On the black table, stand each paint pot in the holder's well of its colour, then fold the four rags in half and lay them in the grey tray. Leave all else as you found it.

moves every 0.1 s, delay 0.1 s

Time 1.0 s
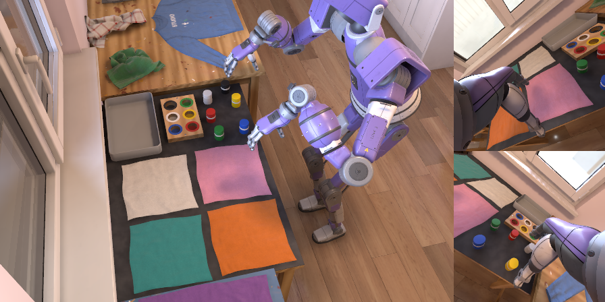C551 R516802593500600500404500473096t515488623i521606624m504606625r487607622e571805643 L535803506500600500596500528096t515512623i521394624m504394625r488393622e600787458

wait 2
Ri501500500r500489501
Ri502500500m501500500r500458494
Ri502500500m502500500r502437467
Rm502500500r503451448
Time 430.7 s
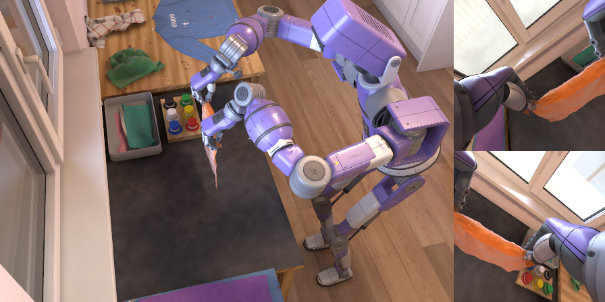C551 R481774524500600500402500480000t514538624i521549625m504546625r487547621e539745594 L490774480499600500598501521000t514464626i522451625m504454625r487453621e554743422

hold
hold
hold
hold
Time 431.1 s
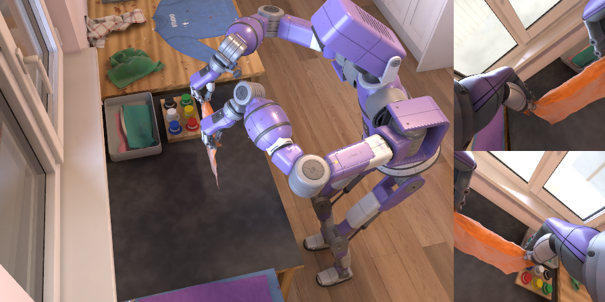C551 R480775525500600500402500480000t514538624i521549625m504546625r487547621e539745595 L489774481499600500598501521000t514464626i522451625m504454625r487453621e553743423

hold
hold
hold
hold
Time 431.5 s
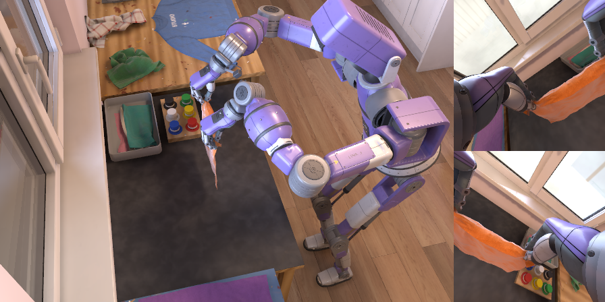C551 R480775525500600500402500480000t514538624i521549625m504546625r487547621e539745595 L489774481499600500598501521000t514464626i522451625m504454625r487453621e553743423

hold
hold
hold
hold
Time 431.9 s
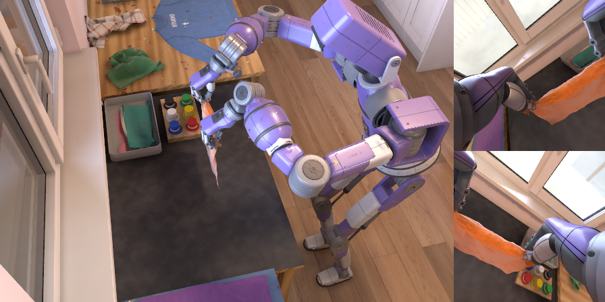C551 R480775525500600500402500480000t514538624i521549625m504546625r487547621e539745595 L489774481499600500598501521000t514464626i522451625m504454625r487453621e553743423

hold
hold
hold
hold
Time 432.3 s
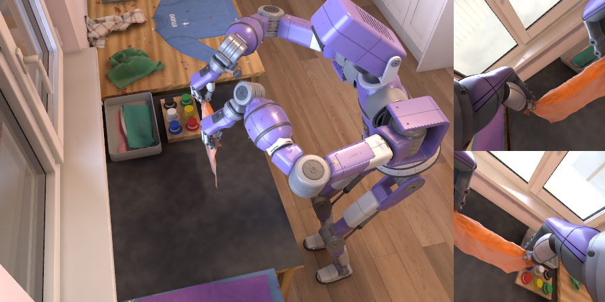C551 R480775525500600500402500480000t514538624i521549625m504546625r487547621e539745595 L489774481499600500598501521000t514464626i522451625m504454625r487453621e553743423

hold
B502497500
B506492500
R499500501 B510486500
B514480500
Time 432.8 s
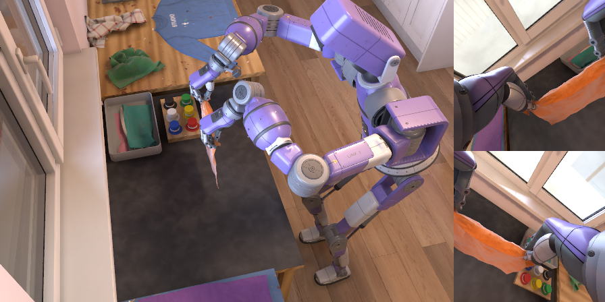C551 R478774527500600500402500480000t514538624i521549625m504546625r487547621e536745597 L487774483499600500598501521000t514464626i522451625m504454625r487453621e551743425

B517475500
B519472500
B522468500
B524465501
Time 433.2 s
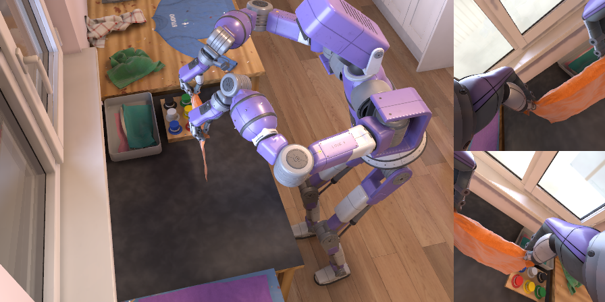C551 R468774536500600500402500480000t514538624i521549625m504546625r487547621e526745606 L477774492499600500598501521000t514464626i522451625m504454625r487453621e541743435

B526463501
B527462500
B527462500
B527462500
